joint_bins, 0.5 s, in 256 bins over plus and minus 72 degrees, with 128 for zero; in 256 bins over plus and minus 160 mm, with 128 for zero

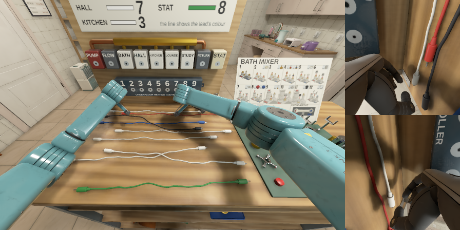R joints 92 7 -85 62 25 -94 35, 687 -165 28, 1 -71 -71, 100 4 -2, 12, tips 17 28 107, 18 66 107, 6 44 74. L joints 68 23 -39 80 -4 -94 3, 677 345 39, -3 71 -70, -100 0 4, 12, tips 17 -28 106, 18 -66 107, 6 -43 75. Torso joints 202. Base. Head 0 41. Camera 198 0 413, 75 0 -66, 0 -100 0

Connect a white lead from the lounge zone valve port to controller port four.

128 128 128 128 128 128 128 33 128 128 128 128 128 128 128 128 128 130 130 123 127 132 128 131 31 128 128 128 128 128 128 128 128 128 129 128 128 128 128 128
